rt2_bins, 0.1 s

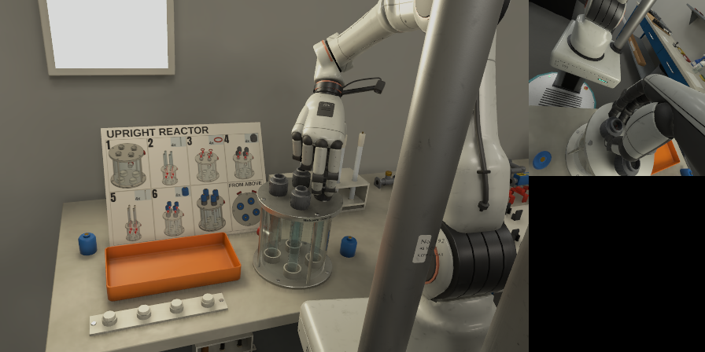R 435 85 227, 0 0 -100, -94 35 0, 34, tips 19 39 177, 34 95 178, 8 94 178, -14 61 79, -31 59 72. Base. Camera -405 374 642, 89 -16 -42, -15 -99 7

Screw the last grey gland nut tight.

0 128 128 128 129 128 126 189 128 128 128 128 129 128 128 129 128 128 128 128 128 128 128 128 128 128
